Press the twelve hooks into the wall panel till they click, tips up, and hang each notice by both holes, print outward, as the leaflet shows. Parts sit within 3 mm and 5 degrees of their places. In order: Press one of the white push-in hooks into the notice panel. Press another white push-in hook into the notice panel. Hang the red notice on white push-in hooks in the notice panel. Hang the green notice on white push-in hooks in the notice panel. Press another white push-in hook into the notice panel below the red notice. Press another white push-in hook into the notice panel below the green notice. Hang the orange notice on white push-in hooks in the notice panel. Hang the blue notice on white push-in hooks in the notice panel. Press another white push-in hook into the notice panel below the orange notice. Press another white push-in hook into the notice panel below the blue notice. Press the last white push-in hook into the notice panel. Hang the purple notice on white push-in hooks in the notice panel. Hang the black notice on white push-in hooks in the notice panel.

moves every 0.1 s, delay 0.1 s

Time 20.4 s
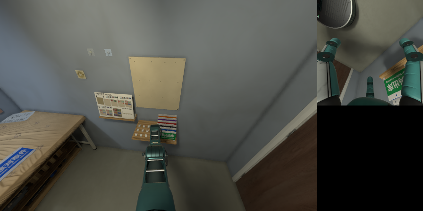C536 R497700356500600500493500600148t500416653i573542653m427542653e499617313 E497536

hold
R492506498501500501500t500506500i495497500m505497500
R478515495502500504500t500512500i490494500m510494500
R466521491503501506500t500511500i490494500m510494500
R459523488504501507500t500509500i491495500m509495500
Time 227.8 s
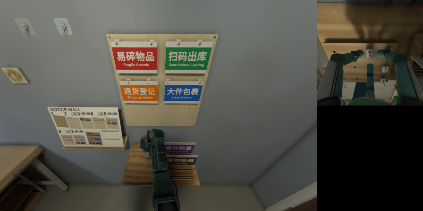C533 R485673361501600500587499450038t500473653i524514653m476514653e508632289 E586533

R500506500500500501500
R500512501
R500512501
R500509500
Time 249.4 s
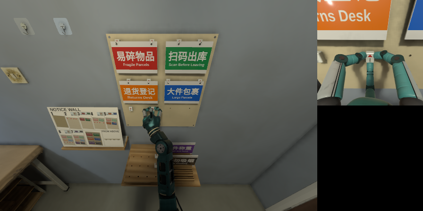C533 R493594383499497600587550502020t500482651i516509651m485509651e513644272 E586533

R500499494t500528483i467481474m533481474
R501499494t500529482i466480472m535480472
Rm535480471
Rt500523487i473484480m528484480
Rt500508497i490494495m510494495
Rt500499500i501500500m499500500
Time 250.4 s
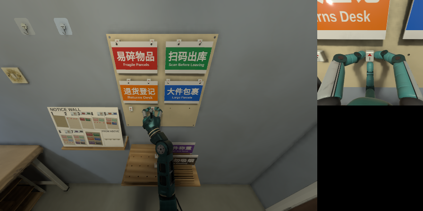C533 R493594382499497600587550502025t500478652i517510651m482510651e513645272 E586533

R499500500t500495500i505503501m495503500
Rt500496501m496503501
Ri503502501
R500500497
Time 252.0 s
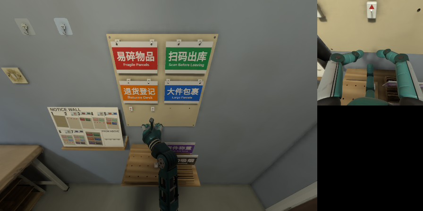C533 R493615365495538592587546486038t500473652i523513652m476514653e514649263 E586533

R498525494482500500500
R498525493483500499500
R498524493483500499500
R497524492482500500500
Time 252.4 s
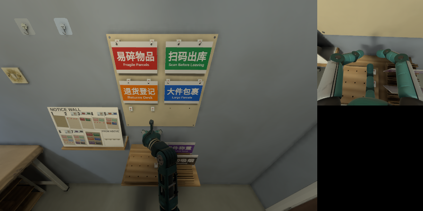C533 R492627362495560580588541475038t500473652i523513652m476514653e514648266 E586533

R497524492482500500500
R497524492482500499500
R498524491482500499500
R499524490481501499500
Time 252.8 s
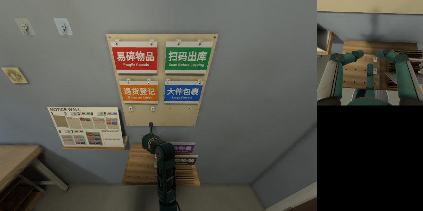C533 R491639357496580561588531465038t500473652i523513652m476514653e513646270 E586533

R499523490481501499500
R499523490482500500500
R502523490483501500500
R505523490483501499500
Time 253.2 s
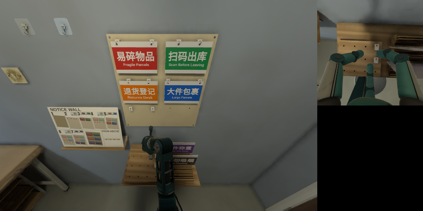C533 R491649352497593536588519457038t500473652i523513652m476514653e512643274 E586533

R506523490483501499500
R507524490483501499500
R513529490483502500500
R517534490485502500500
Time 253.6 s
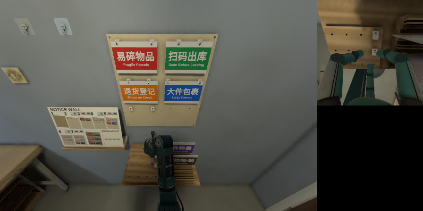C533 R493659348499599514588508452038t500473652i523513652m476514653e513641277 E586533

R512532493491501500500
R505525497
R501513500
R499504500
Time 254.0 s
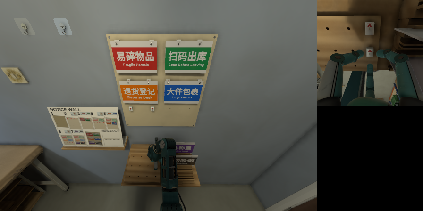C533 R498673344499600500587500450038t500473652i523513652m476514653e515642276 E586533

R499500500
hold
R500501500
R500506501
R500512502500501499500
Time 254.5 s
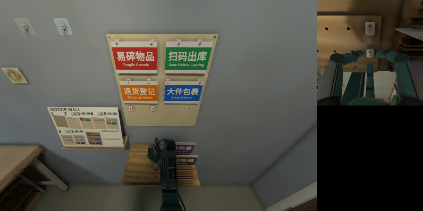C533 R498673345500600500587500450038t500473652i523513652m476514653e515643275 E586533

R500512501
R500509500
R500506500
hold
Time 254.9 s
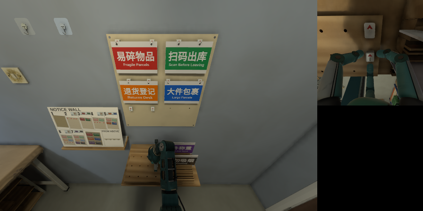C533 R498678345500600500586500450038t500473652i523513652m476514653e515643274 E586533

hold
Rt500502501i499499501m503498500
Rt500504501i497498501m505497500
Rt500505500i496498500
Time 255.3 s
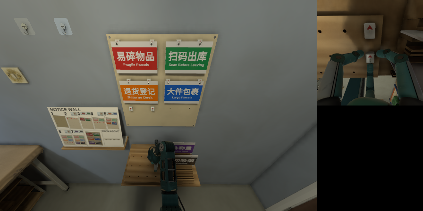C533 R498679345500600500586500450036t500474653i523513653m478513653e515644274 E586533

Rt500506500i495497500m505497500
Rt500506500i495497500m505497500
Rt500506500i495497500m501499500
Rt500502499i498499499m503498499
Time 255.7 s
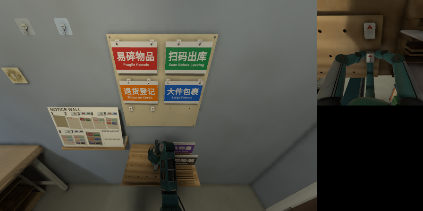C533 R498679345500600500586500450026t500479653i519511653m481511653e515644274 E586533

R500501500t500514493i483490491m518490490
Rt500524485i471483479m531482478
Rt500524486m530483479
R500499500i472484481m528484481
R500493501t500522488
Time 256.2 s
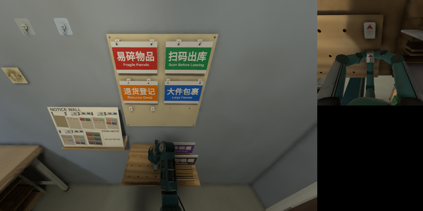C533 R498679345500600500586500449021t500482652i517510652m484509652e515644274 E586533

R500486501
R500477501
R498470501501499500500t500525485i469482477m530482478
R492470504506499500500t500522488i472484481m527484482
